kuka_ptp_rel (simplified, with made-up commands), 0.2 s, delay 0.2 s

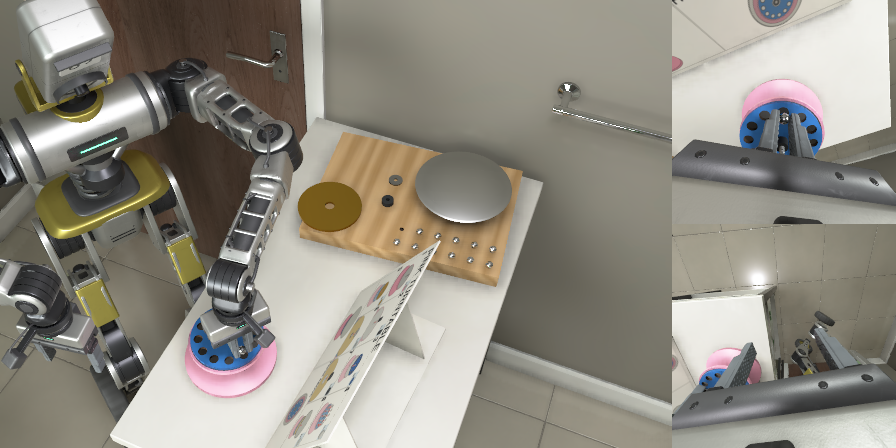R joints 127 42 -125 102 -65 78 96, 443 -210 173, 0 0 -100, -74 -68 0, 82. L joints 98 11 -101 63 101 -85 47, 544 53 106, 0 0 -100, -6 -100 0, 14. Torso joints 406. Base. Camera 1226 -179 1307, -53 34 -77, 55 84 -1

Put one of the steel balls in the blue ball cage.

L: PTP_REL {A1 -0.32, A2 -0.10, A3 -0.06, A4 -0.06, A5 -0.21, A6 0.26, A7 0.06}
L: GRIP(9.6)
